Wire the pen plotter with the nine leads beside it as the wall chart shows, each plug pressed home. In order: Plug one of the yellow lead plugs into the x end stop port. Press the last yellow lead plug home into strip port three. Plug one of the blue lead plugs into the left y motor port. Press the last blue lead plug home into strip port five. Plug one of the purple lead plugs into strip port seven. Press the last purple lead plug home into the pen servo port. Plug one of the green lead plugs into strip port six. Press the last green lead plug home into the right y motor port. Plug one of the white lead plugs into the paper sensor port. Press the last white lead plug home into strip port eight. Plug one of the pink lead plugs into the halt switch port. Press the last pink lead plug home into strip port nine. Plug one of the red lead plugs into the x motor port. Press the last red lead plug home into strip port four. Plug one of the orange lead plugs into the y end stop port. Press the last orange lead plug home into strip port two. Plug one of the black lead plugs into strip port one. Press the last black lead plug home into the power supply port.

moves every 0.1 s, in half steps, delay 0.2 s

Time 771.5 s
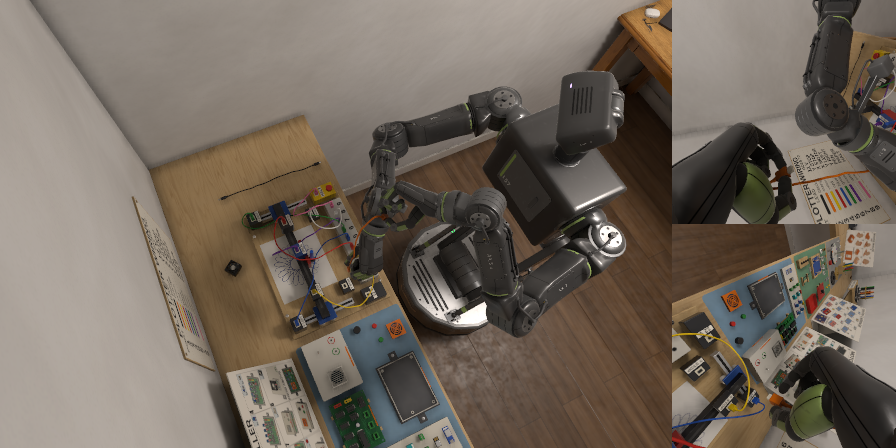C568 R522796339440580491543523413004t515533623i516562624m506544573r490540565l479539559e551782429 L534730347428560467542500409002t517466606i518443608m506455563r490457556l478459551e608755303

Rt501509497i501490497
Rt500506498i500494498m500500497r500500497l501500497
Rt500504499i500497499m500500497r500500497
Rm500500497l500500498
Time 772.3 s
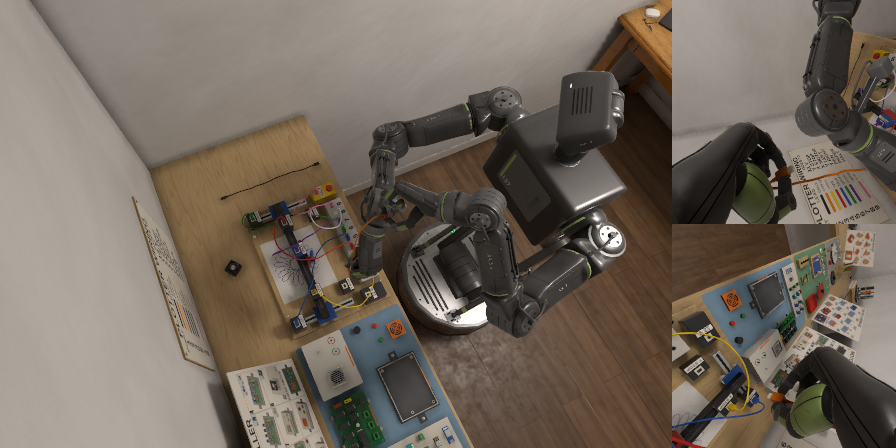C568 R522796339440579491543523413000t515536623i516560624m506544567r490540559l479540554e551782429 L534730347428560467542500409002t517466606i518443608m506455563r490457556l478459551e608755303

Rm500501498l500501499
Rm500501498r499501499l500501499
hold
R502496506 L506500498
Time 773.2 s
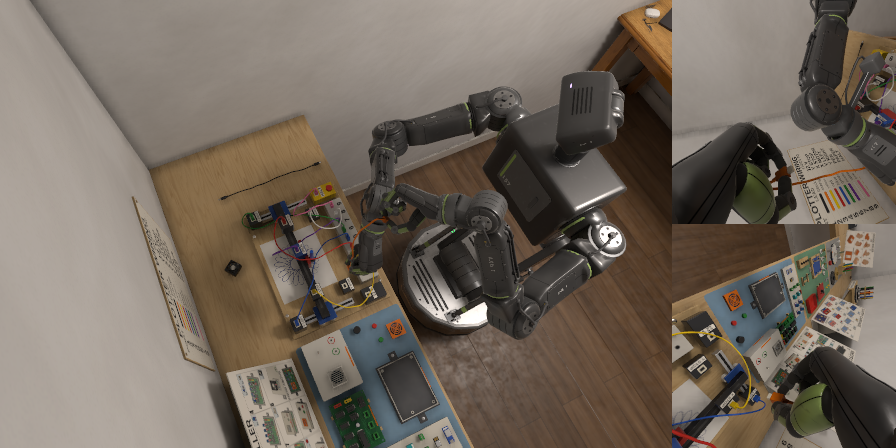C568 R522795341440579491543523413001t515537623i516559624m507545563r490542556l478542551e550782431 L535731345428560467542500409002t517466606i518443608m506455563r490457556l478459551e609756301

R505482546493500496500 L511530472
R504478551491500496500 L510538470
R504472553488500495500 L510548468
R504466553488500493500 L508558469
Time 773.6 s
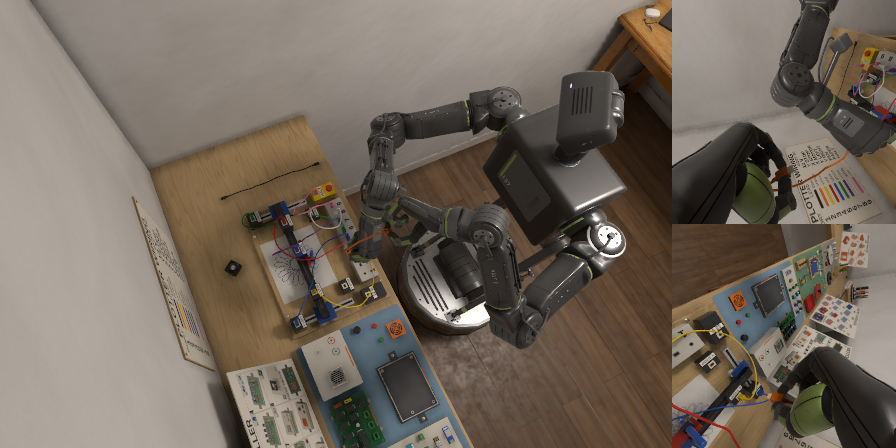C568 R522793349441580489543519412000t515537623i516559624m507545563r490542556l478542551e549784439 L536736340427560467542500409002t517466606i518443608m506455563r490457556l478459551e611761297

R507460548486500494500 L505570472499500502500
R510456543486502494500 L501580475
R510448537488502495500 L498594478t501494497
R513444532491502496500 L495604483
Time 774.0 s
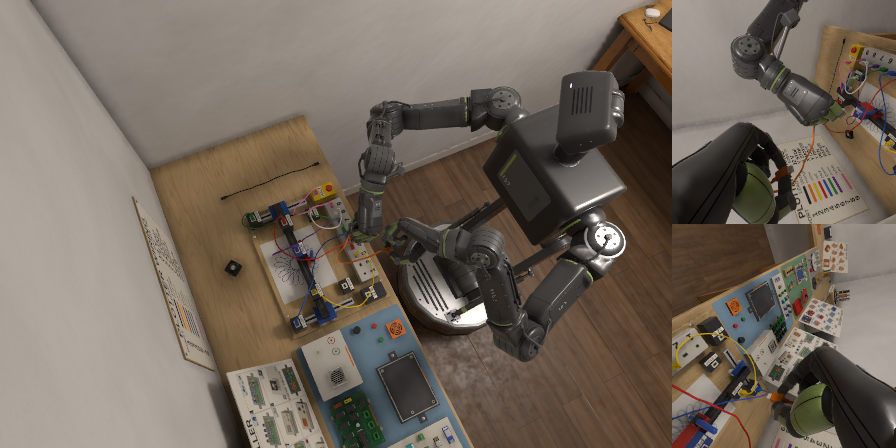C568 R523786360444581481543509410000t515537623i516559624m507545563r490542556l478542551e549785450 L537748333427560467542500409002t517466606i518443608m506455563r490457556l478459551e617772291

R514440521493500498500 L490612488
R514440513498500499500 L488612493
R515440502502502499500 L485612500499500502500
R517440493507502502500 L485608506
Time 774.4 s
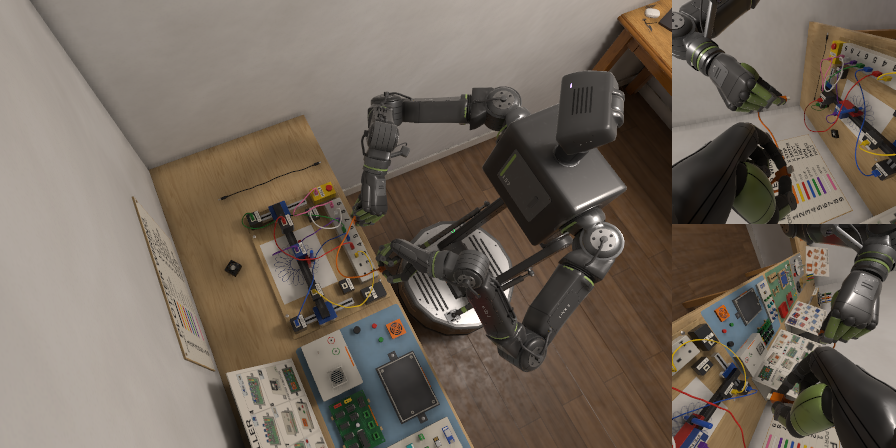C568 R525775367446581475542501409000t515537623i516559624m507545563r490542556l478542551e549782455 L536771329427559466542500409002t517466606i518443608m506455563r490457556l478459551e624788287

R519446484509500504500 L485598513
R516452477509500504500 L481586516
R514460469507502504500 L481574522501502502500
R513464463507502504500 L480564526
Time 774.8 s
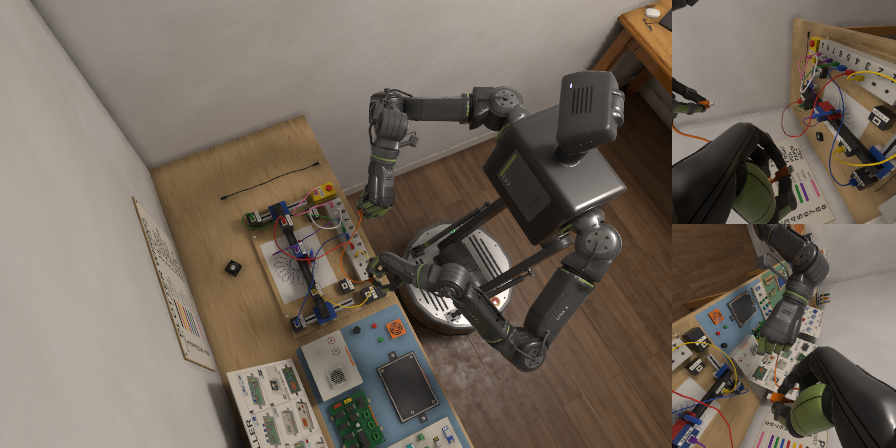C568 R528763365445581479542505409000t515537623i516559624m507545563r490542556l478542551e548773449 L532794330426558466542500409002t517466606i518443608m506455563r490457556l478459551e630801289

R512470459507500504500 L481554528
R509474458505500503500 L483542530
R510480460505500503500 L487530528
R509484464 L489524528
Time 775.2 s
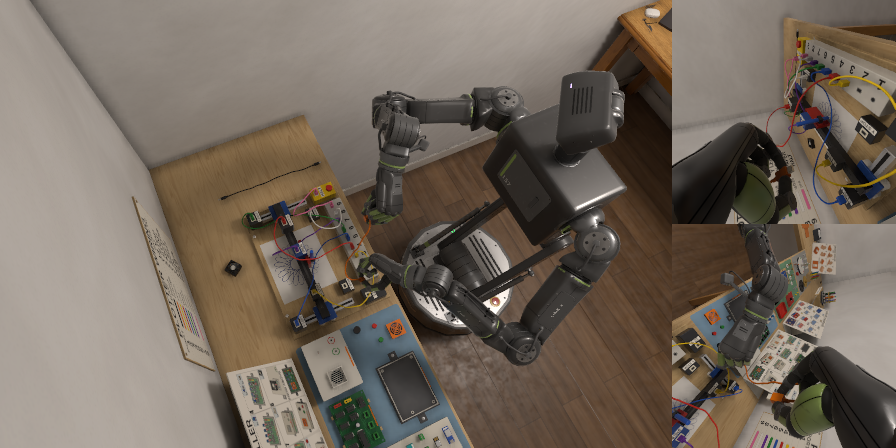C568 R530755358443580484541511410000t514537623i516559624m507545563r490542556l478542551e548763440 L527809335426558467541500409002t517466606i518443608m506455563r490457556l478459551e630809294

R506488469 L490518524
R505490472 L489512522499500502500
R505492480 L492506517
R505494486 L497504511
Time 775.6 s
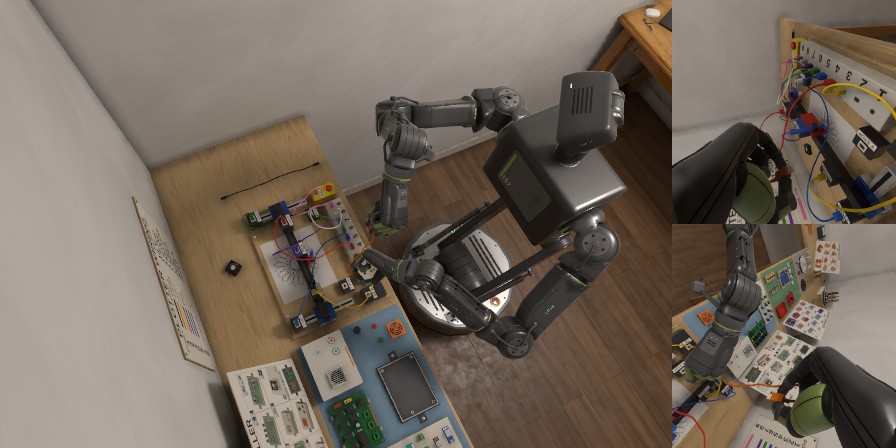C568 R531752350442580486541514410000t514537623i516559624m507545563r490542556l478542551e549759432 L524815340426558467541500409002t517466606i518443608m506455563r490457556l478459551e628812298

hold
hold
R502498501
hold
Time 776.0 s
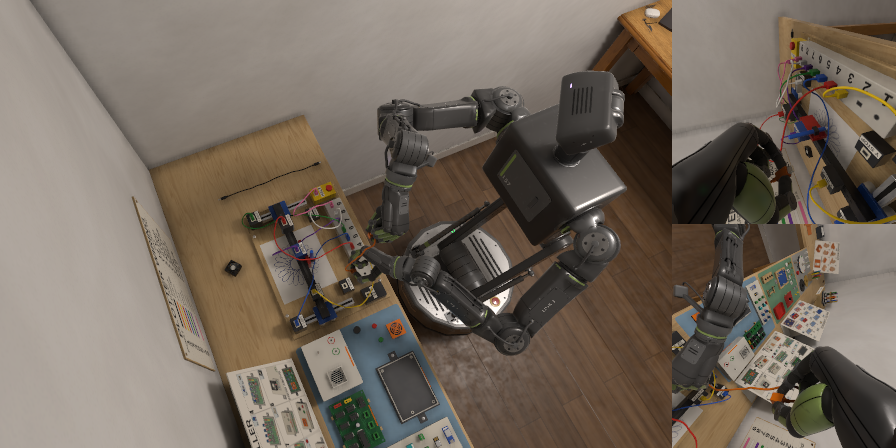C568 R532752346442580486541514410000t514537623i516559624m507545563r490542556l478542551e550757429 L522816343425557467541500409002t517466606i518443608m506455563r490457556l478459551e627813300

hold
hold
L501498502
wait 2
Lt502494498
hold
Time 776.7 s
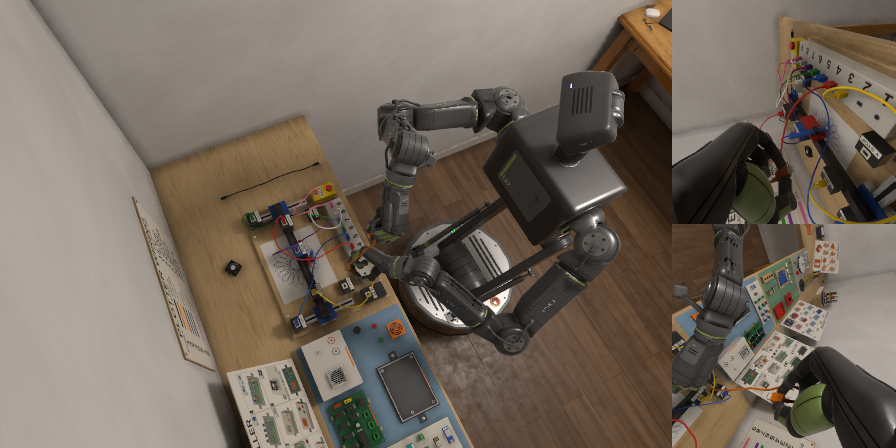C568 R532752346442580486541514410000t514537623i516559624m507545563r490542556l478542551e550757429 L522816343425557467541500409002t517466606i518443608m506455563r490457556l478459551e627813300

hold
Lt500497499i501503498
Lt499500500i500501500
Lt499502500i500498500
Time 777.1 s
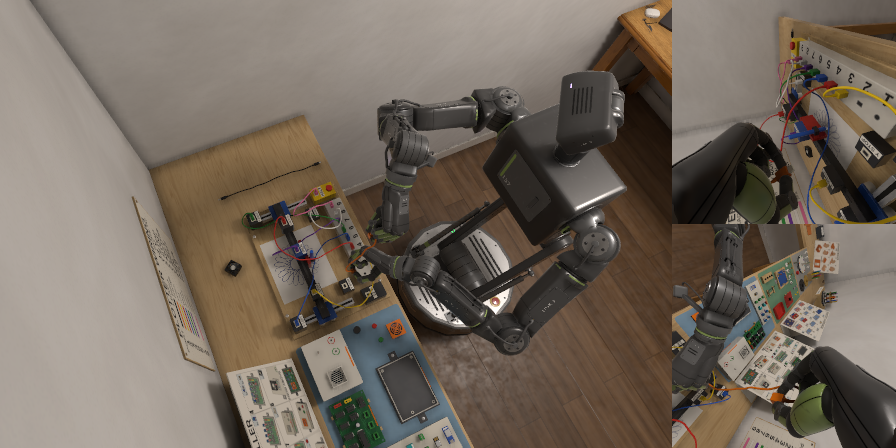C568 R532752346442580486541514410000t514537623i516559624m507545563r490542556l478542551e550757429 L522816343425557467541500409002t518466607i518443608m506455563r490457556l478459551e627813300

Lt499505501i499496500
Lt499510499i498488499m500501503r500501502l500501501
Lt499511500i498487499m500500506r500501504l501502505
Lt500506500i499491500m500500506l501501504
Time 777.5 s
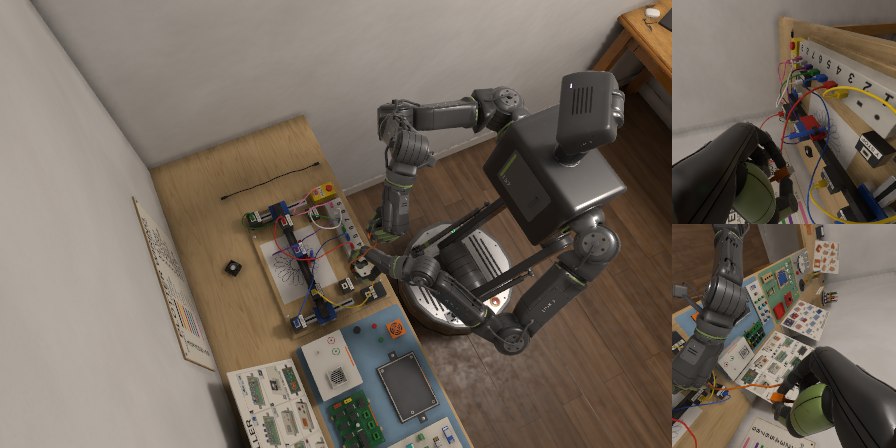C568 R532752346442580486541514410000t514537623i516559624m507545563r490542556l478542551e550757429 L522816343425557467541500409007t517469607i518440608m506455563r490457556l478459551e627813300

Lt501501499m500500506r500501506l501502504
L505496503t501499499m500501505r500501505l501501504
L509492504i500501500m500501504
L514488506501500498500m500500503r500501503l500499503
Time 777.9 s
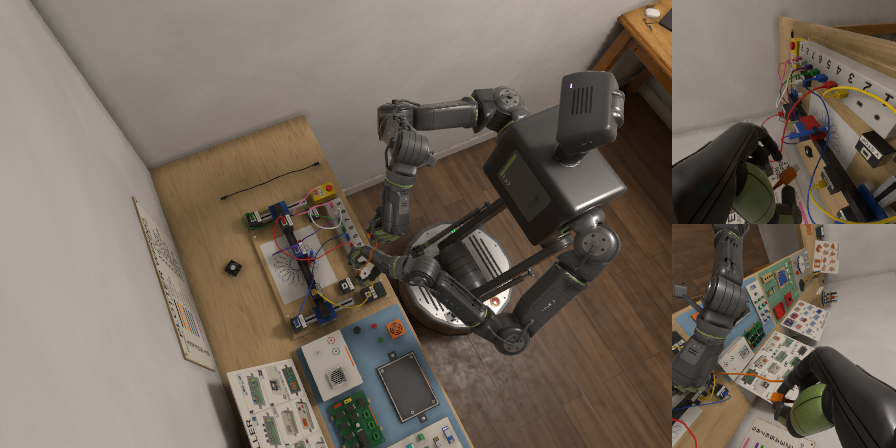C568 R532752346442580486541514410000t514537623i516559624m507545563r490542556l478542551e550757429 L522816343425557467541500409019t517477607i517429608m506456570r490459562l478461555e627813300

L521484507501500496500r500500502l500500501
L525478510502500493500m500500501l500500501
L532476510504500491500r500500501
L534476509506500486500
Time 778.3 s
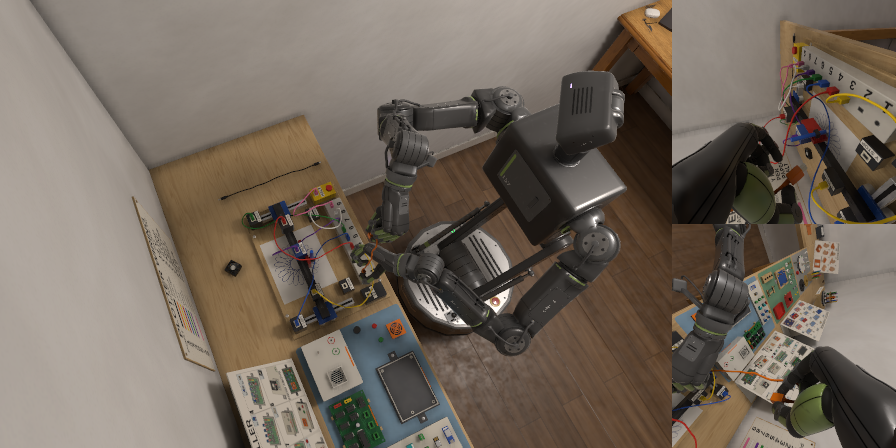C568 R532752346442580486541514410000t514537623i516559624m507545563r490542556l478542551e550757429 L525814344426559467541500409018t517477606i517430608m506456574r490460566l478461559e627812300

L535478507509500481500
L533478507511500478500
L528482505509500479500
L524486504507500481500
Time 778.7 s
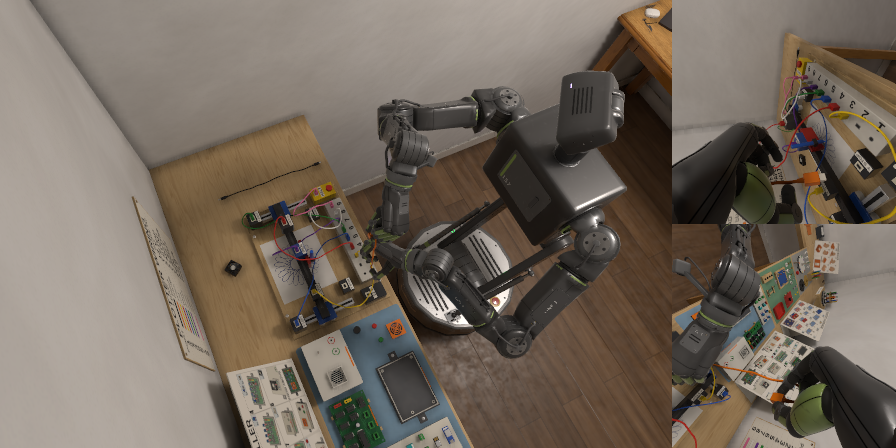C568 R532752346442580486541514410000t514537623i516559624m507545563r490542556l478542551e550757429 L533810346434569470541500409018t517477606i517430608m506456574r490460566l478461559e626810298

L518488503506500486500
L513492503506500490500
hold
hold
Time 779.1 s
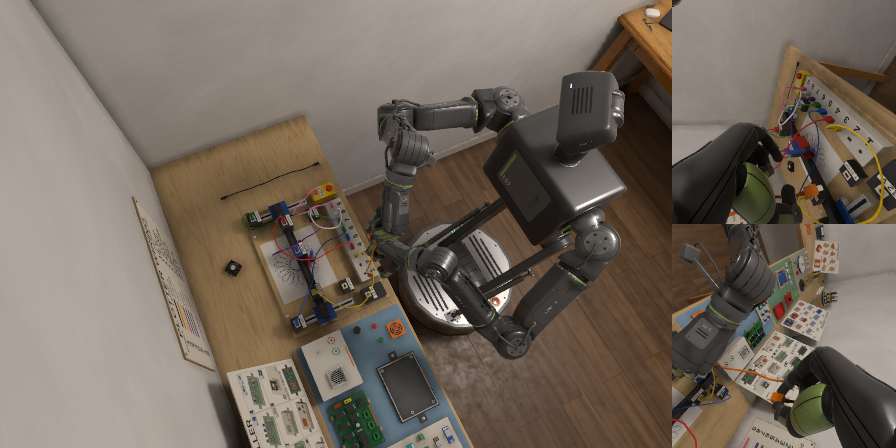C568 R532752346442580486541514410000t514537623i516559624m507545563r490542556l478542551e550757429 L537808347443578475541500409018t517477606i517430608m506456574r490460566l478461559e624806297

hold
hold
hold
hold
